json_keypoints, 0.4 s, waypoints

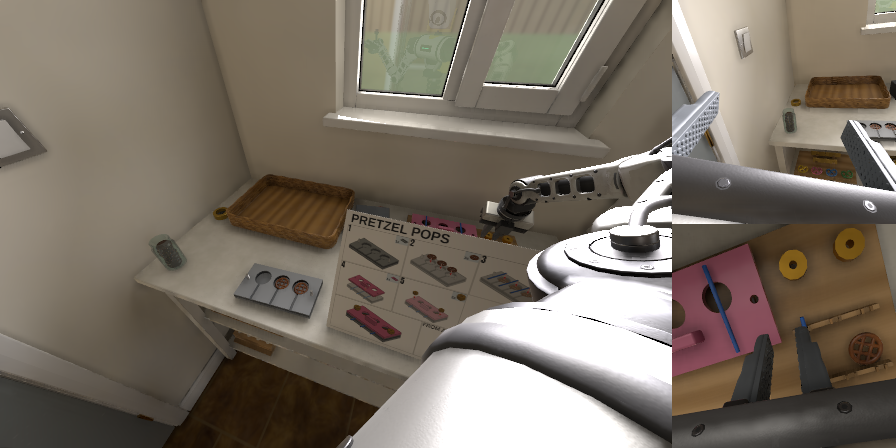R 227 -727 82, 14 -26 -95, -87 -49 1, 21. L 339 423 423, 77 -63 -7, -61 -71 -35, 110. Base. Head -36 42. Camera 108 -49 572, 60 -44 -67, -59 -81 0
{"right": {"points": [210.4, -695.9, 196.4, 245.2, -717.4, 81.7, 209.1, -737.5, 82.0]}, "left": {"points": [246.6, 498.9, 431.0, 299.5, 377.1, 399.8, 379.0, 469.2, 445.5]}, "base": [0.0, 0.0, 0.000], "head": [-0.630, 0.733]}

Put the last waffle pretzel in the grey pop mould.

{"right": {"points": [110.7, -681.4, 193.5, 144.9, -709.0, 79.9, 106.7, -724.9, 79.8]}, "left": {"points": [246.5, 498.9, 431.7, 299.4, 377.1, 400.4, 378.9, 469.2, 446.2]}}
